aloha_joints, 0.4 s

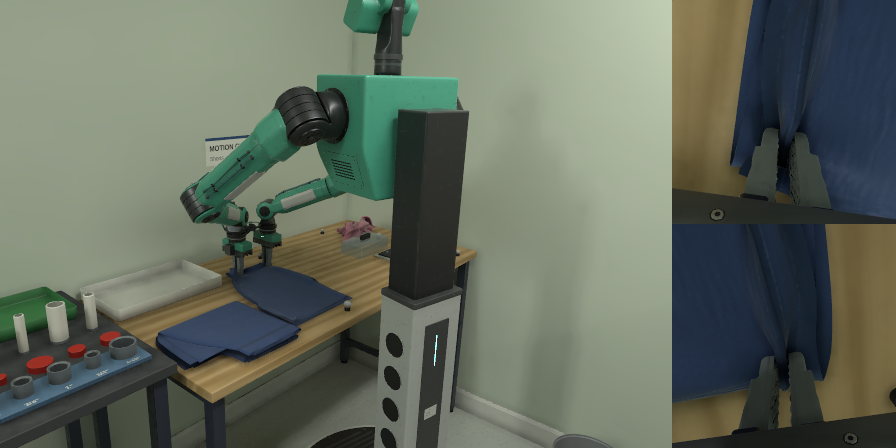R joints 54 -4 -83 36 62 -66 -59, 647 34 19, -1 4 -100, 97 23 0, 9. L joints 47 24 -76 66 57 -68 -33, 619 166 19, 2 -4 -100, -97 -25 -1, 10. Torso joints 852. Base. Camera -973 930 702, 77 -58 -27, -60 -80 3
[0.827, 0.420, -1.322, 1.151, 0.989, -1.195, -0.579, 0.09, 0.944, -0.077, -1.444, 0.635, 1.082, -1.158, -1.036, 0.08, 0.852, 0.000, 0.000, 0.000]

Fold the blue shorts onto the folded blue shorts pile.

[0.846, 0.462, -1.317, 1.259, 0.978, -1.256, -0.533, 0.05, 0.958, -0.011, -1.445, 0.785, 1.059, -1.209, -0.951, 0.05, 0.852, 0.000, 0.000, 0.000]
